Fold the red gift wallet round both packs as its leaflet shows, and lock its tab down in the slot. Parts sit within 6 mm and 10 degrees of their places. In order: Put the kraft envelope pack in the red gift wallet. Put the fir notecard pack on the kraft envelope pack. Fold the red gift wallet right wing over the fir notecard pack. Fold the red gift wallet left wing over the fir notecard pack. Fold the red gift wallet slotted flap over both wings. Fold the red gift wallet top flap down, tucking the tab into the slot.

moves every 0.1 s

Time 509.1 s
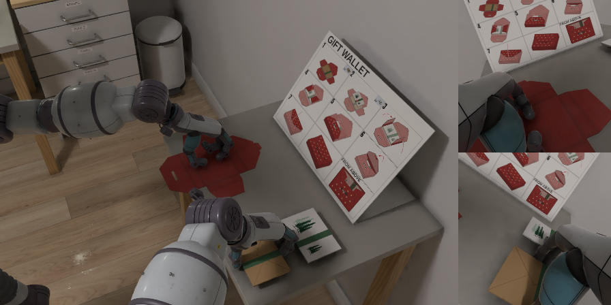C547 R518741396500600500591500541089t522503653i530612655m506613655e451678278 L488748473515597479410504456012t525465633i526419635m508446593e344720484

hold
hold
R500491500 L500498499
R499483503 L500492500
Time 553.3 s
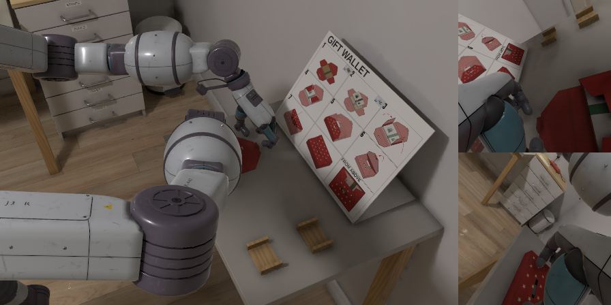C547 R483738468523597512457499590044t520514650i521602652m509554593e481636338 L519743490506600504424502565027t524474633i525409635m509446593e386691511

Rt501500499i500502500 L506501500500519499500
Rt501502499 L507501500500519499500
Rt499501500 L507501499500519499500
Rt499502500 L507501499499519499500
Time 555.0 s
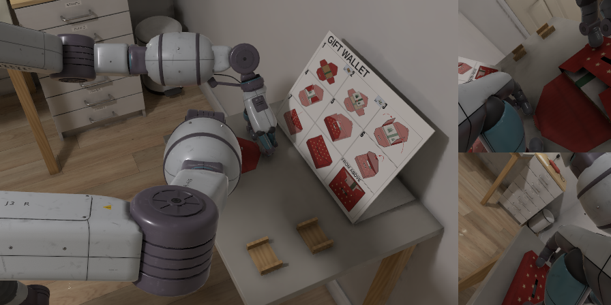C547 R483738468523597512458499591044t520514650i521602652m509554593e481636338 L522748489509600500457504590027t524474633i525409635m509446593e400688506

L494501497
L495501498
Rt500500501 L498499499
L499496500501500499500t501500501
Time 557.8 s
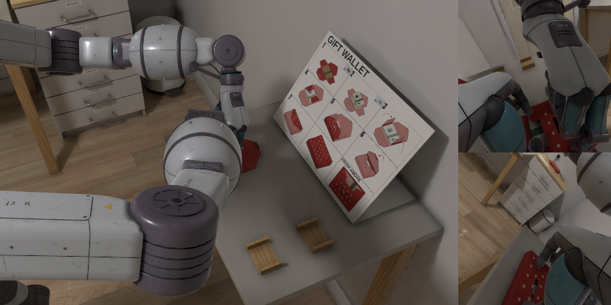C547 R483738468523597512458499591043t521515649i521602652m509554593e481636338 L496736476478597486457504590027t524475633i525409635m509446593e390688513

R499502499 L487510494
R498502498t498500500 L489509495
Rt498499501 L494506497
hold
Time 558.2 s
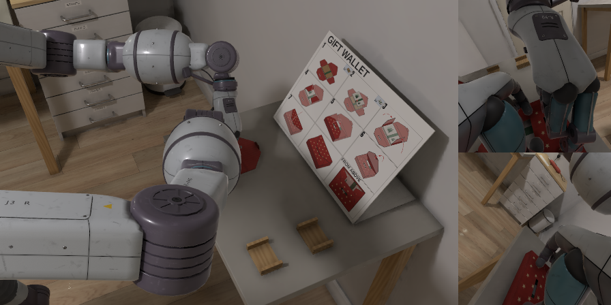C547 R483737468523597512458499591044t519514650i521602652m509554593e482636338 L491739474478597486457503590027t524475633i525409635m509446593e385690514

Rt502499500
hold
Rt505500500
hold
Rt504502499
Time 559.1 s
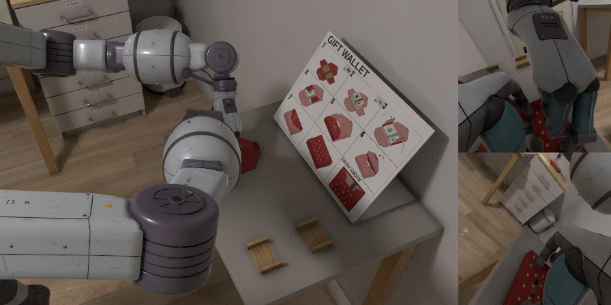C547 R483738468523597511458500591043t522514649i522602651m509554593e482636338 L491740474478597486457503590027t524475633i525409635m509446593e385690514

Rt498501500
Rt499500501i500500501 L501500500
R500503500t499499501 L508496503501500497500
R500504500 L518492508503500494500
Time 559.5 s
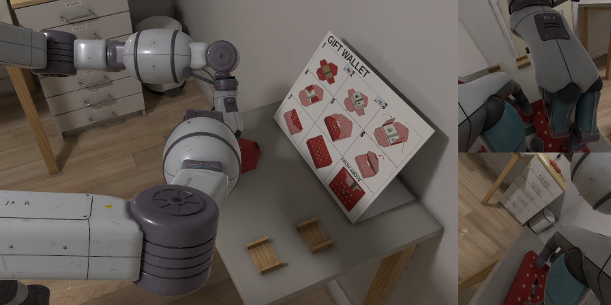C547 R483738468523597512458499591043t520514650i522601651m509554593e482636338 L492739474479597486457504590027t524475633i525409635m509446593e386690514

R500505500t502500500i500501500 L529491513504500491500e514491501
R500505499499500500500t502500500 L537493517504500491500
L541495519504499491500
L542497520504499491500
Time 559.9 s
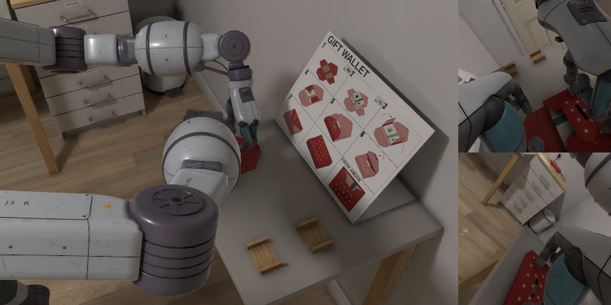C547 R483738468523597511458500591043t521514650i521602651m509554593e481636338 L508736482492599492457504590027t524475633i525409635m509446593e393686513

Rt503500500i500501501 L542501519505500490500
Rt503500499 L541505519505500490500
L529514514505499490500
R500505500t502501499 L514524507505499490500
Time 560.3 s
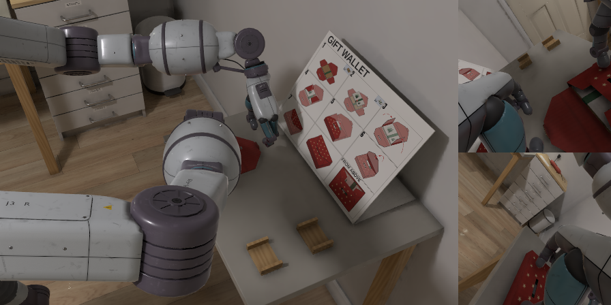C547 R483738468523597512457499590043t523514649i521602652m509554593e481636338 L522738488503600497457504590027t524475633i525409635m509446593e402684508

Rt500501499i501502500 L502528502504500493500
Rt499502499 L499523500502500496500
Rt499503499 L499516500
Rt498500501 L499514499
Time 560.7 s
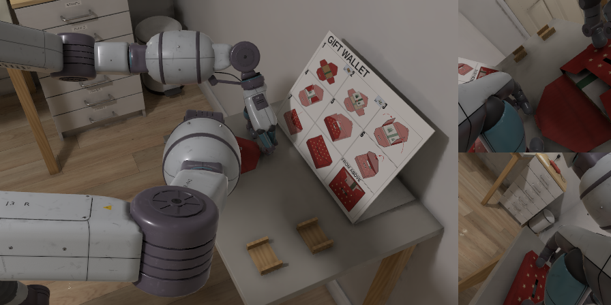C547 R483738468523597512458499591041t522516648i521601651m509554593e481636338 L522747489509600500457504590027t524475633i525409635m509446593e400688507

Rt499498502i501503501 L500508500
Rt499497502 L500504500
Rt499499501
Rt498499500
Rt498499500
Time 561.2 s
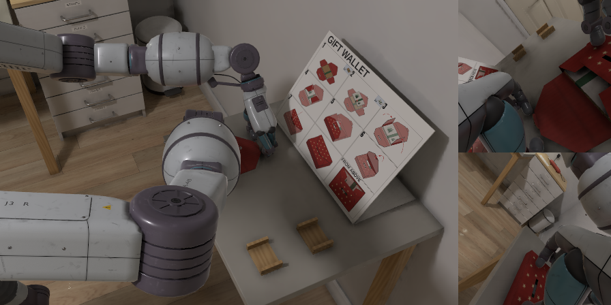C547 R483738468523597512458499591042t521515650i521602652m509554593e481636338 L522748489510600500457504590027t524475633i525409635m509446593e400688506

Rt499498500i501503500 L499503500
Rt499499500 L497502498
Rt500500501 L495501497t500500501
Rt501500500 L494501497
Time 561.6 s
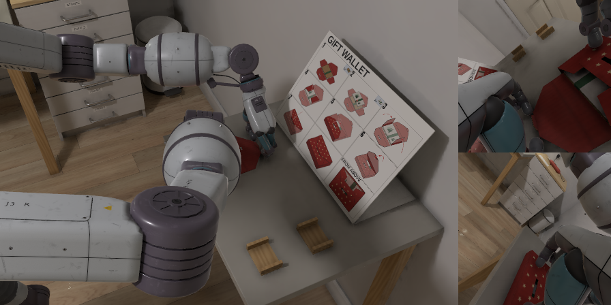C547 R483738468523597512458499591043t519514650i521602651m509554593e481636338 L521748488510600500457504590027t524475633i525409635m509446593e399688507

L495499497501500499500
Rt502499500 L496494498502500496500
Rt501500500 L497489499503500492500
Ri500503501 L496486499505499488500
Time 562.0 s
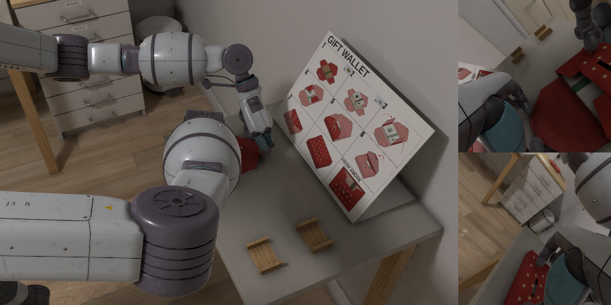C547 R483738468523597512458499591043t520514650i522602651m509554593e482636338 L520746487515599504457503590027t524475634i525409635m509446593e394689509

Rt501501499 L494486498505499487500
L493484497505500487500
Rt498501499 L493486497504500490500t501500499
Rt499499501 L496492498
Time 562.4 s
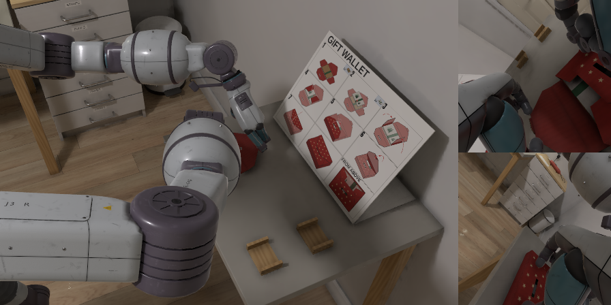C547 R483738468523597512458499591042t520515649i521602652m509554593e481636338 L518740486531594511457503590027t523475634i525409635m509446593e383691513

hold
Rt500499501 L500501500500500500500
Rt501500500
Rt502500500 L500501500
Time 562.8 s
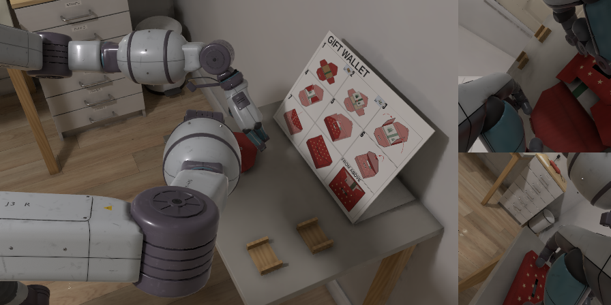C547 R483738468523597512458499591043t520515650i521602652m509554593e481636338 L518739486532594512457504590027t523475633i525409635m509446593e382691514

L499499500500500500500t502499499
Ri501504500 L495493498
Rt502499500 L491487496499500502500
Ri500504500 L488484495497500506500
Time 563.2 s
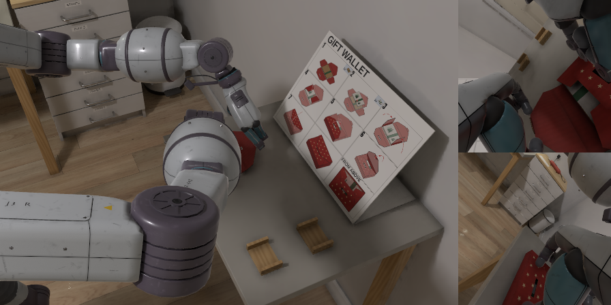C547 R483738468523597512457499590043t521515650i522602652m509554593e481636338 L516736485532594511457504590027t523475633i525409635m509446593e381691515

L487486494496500510500
Rt502501499 L486488494494500514500i500501500
Rt501501499 L488491494494500514500t503499500
Rt500503498i500503500 L493496497496500509500
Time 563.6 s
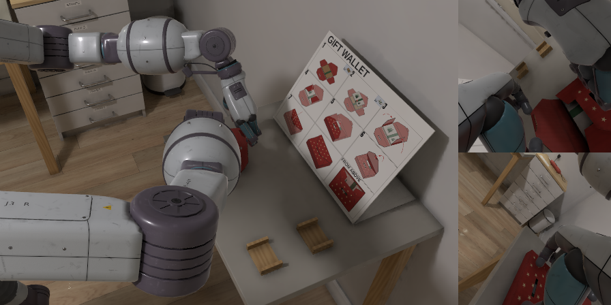C547 R483738468523597512457499590043t522515649i521603651m509554593e481636338 L510731483517598504457504590027t524474633i525409635m509446593e384687516

Rt498504499
Rt498501500
Rt498499501
Rt500498501 L500501500t501500500
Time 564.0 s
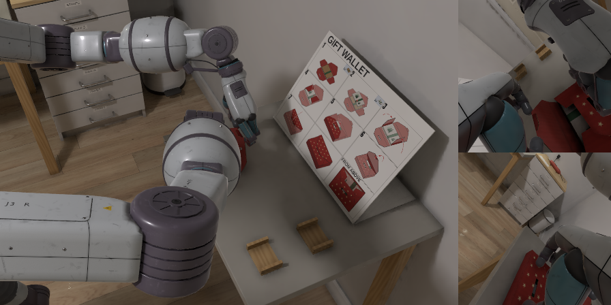C547 R482738468523597512458499591042t520516649i521602651m509554593e481637338 L510730482514599503457504590026t525474633i525409635m509446593e385687516

L496499498497500506500
Rt501498501 L490497495494500513500
Rt499499501 L487496494492500517500
R500505500t499499501i500503501 L485498493492501517500
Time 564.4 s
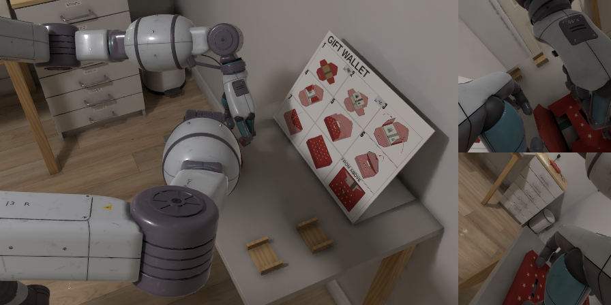C547 R482738468523597512458499591043t520516650i521603651m509554593e481636338 L505729480498600495457504590026t525474633i525410635m509446593e388686516

Rt499498500 L484501493492501517500
Rt500498500 L484504493493501517500t500501500
Rt501498500 L488507495495500513500
Rt501500500 L492511496t499501500e501501499
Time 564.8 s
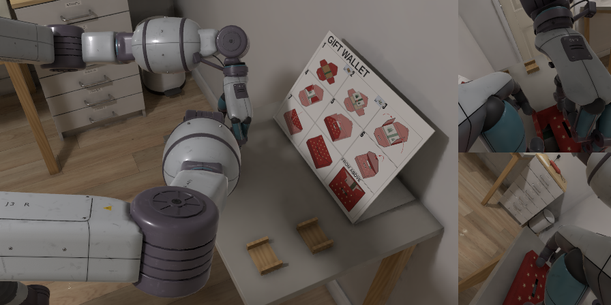C547 R482738468523597512457499591044t519514650i521603652m509554593e481636338 L498730477479597486457504590027t525475633i525410635m509446593e392686514

Ri501502501 L494515498t499500501
L494516498
R501504500 L493514497
R501503500t501501499 L490512495
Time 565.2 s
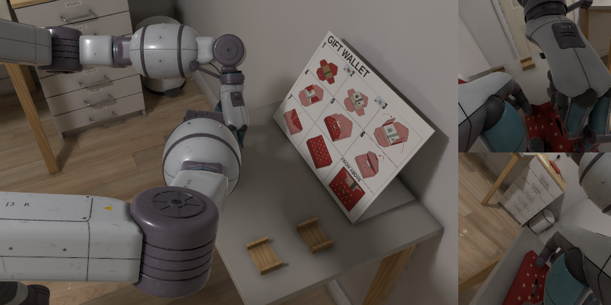C547 R482738468523597512457499591044t520514650i521602652m509554593e482636338 L495736475478597486457503590027t524475633i525410635m509446593e390687514

Rt499500500i501502500 L488511495
R500503500t499500500 L487511494
L491508496
hold
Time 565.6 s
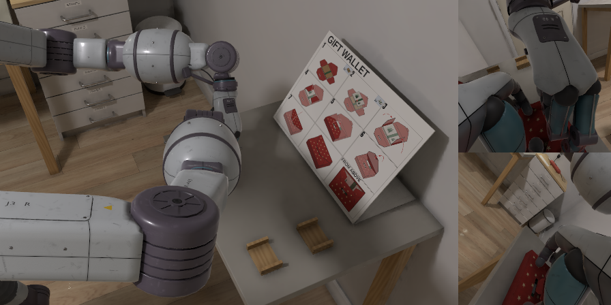C547 R483737468523597512458499591044t519514650i522603652m509554593e482636338 L491739473478597486457503590027t524475634i525410635m509446593e385689514

hold
hold
Ri500501499 L500504500
L499507500t501500500
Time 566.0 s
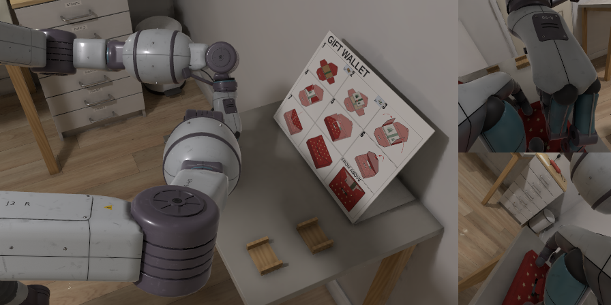C547 R483738468523597511458499591044t519514650i522603651m509554593e482636338 L491740473478597486457503590027t524475634i525410635m509446593e385689514

L499509500
L499508500
Ri500500501 L500506499t500501500
L500506499t500501500
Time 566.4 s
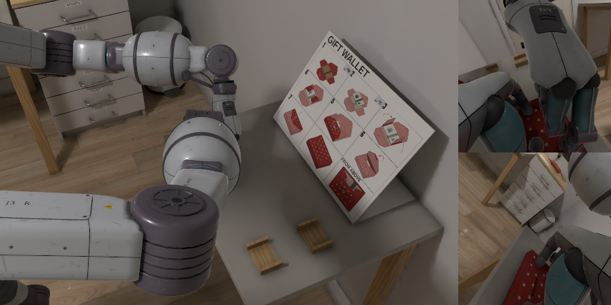C547 R482738468523597511458500591044t519514650i521603651m509554593e482636338 L491742473478597486457503590027t525475633i525410635m509446593e385690514

hold
L500504500
L500501500
L500496500
L502491501
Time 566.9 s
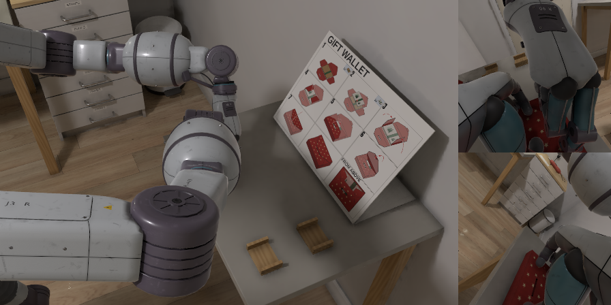C547 R482738468523597512458499591044t519514650i521603651m509554593e482636338 L491742473478597486457503590027t524475633i525410635m509446593e385690514

Ri500500501 L503488502
L503491501
Lt500499500
hold
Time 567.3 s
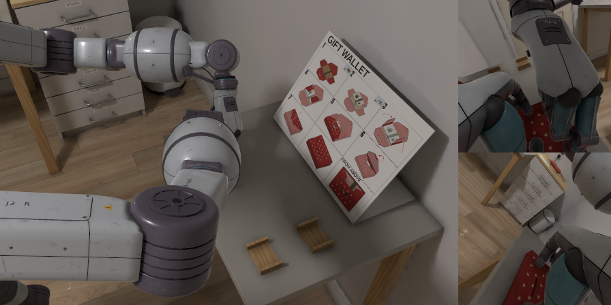C547 R482737468523597512457499590044t519514650i521602652m509554593e482636338 L492738474478597486456503590027t524475633i525410635m509446593e386689514

Ri500500499
hold
R501495499499504502500 L499494503501497499500t499503503i499496503
R503480498498510505500 L497482508502491497500t497507509i499495507
R508469487498514507500e505475486 L492474521504486496500t496509513i498494511
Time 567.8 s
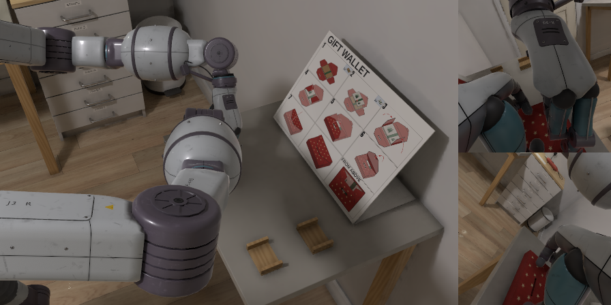C547 R483735467521597509463499593044t519514650i521603651m509554593e482634337 L492736475480597486452503588031t523477637i524406639m509446593e383688516

R513470469498516508500e504474469 L487474537505485496500t496507513i498492513
R516480455498516510500e502482458 L483480545504484496500t497504508i498494509
R518488454498516510500 L486484544504484496500t499504504
R517492461498516510500 L488489537504484496500
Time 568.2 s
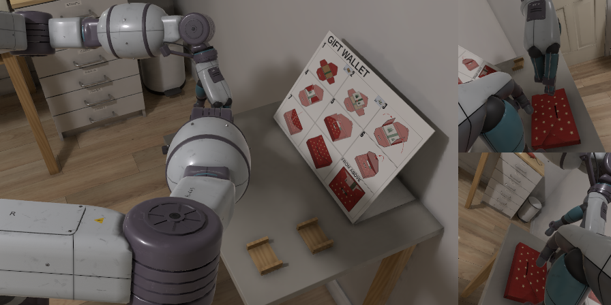C547 R488725453510599503484498599044t519514650i521603651m509554593e483626323 L486726491489599489434501575044t519486650i521398652m509446593e368682526

R514496470497516510500 L491492529505485496500t501501500
R509497481498513508500 L493495519504488496500t502498499
L497497509t500499500
R501500498 Lt501500500
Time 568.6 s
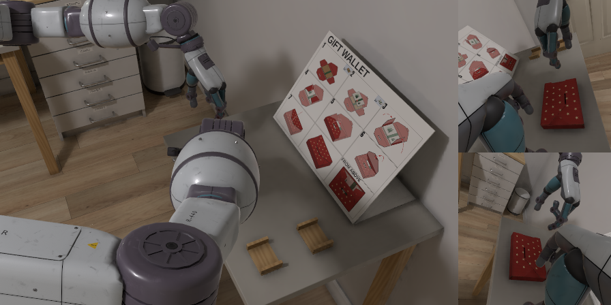C547 R492723444500600500501500600044t519514650i521603651m509554593e483625314 L484723499495600493423500564043t521485650i521398652m509446593e358678531

hold
hold
hold
hold
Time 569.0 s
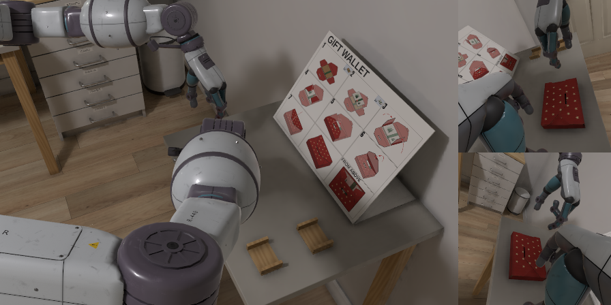C547 R492724444500600500501500600044t519514650i521603651m509554593e483625315 L484724499495600493423500564044t522486650i521398652m509446593e358678531

hold
hold
hold
hold
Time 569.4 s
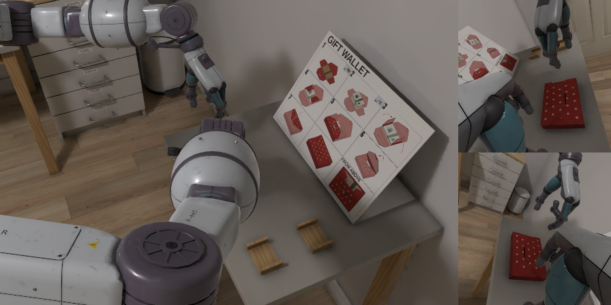C547 R492723444500600500501500600044t519514650i521603651m509554593e483625315 L484723499495600493423500564044t522486650i521398652m509446593e358678531

hold
hold
hold
hold
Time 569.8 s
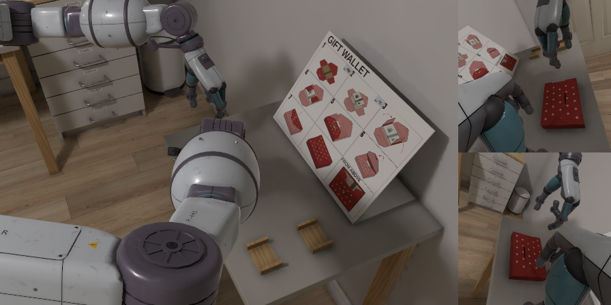C547 R492724444500600500501500600044t519514650i521603651m509554593e483625315 L484723499495600493423500564044t522486650i521398652m509446593e358678531

done
